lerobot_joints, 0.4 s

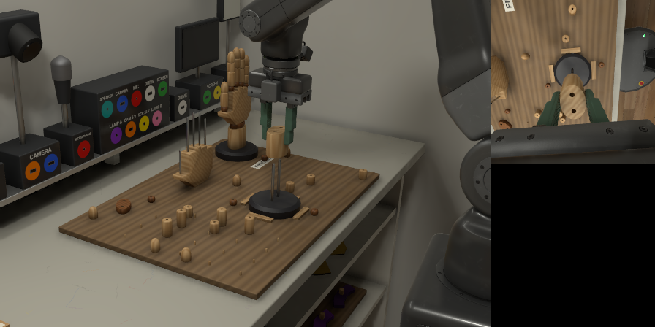R joints 13 31 93 0 56 -98, 484 -164 167, -1 0 -100, -100 9 1, 37. Torso joints 480. Base. Camera 55 940 585, 38 -85 -38, -91 -42 3
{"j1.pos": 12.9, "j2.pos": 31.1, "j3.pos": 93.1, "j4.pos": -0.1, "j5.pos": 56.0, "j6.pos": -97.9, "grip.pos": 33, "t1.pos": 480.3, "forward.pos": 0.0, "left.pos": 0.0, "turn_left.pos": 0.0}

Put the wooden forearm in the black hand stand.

{"j1.pos": 12.9, "j2.pos": 32.5, "j3.pos": 93.8, "j4.pos": -0.1, "j5.pos": 53.9, "j6.pos": -97.9, "grip.pos": 24, "t1.pos": 480.3, "forward.pos": -0.1, "left.pos": 0.0, "turn_left.pos": 0.0}
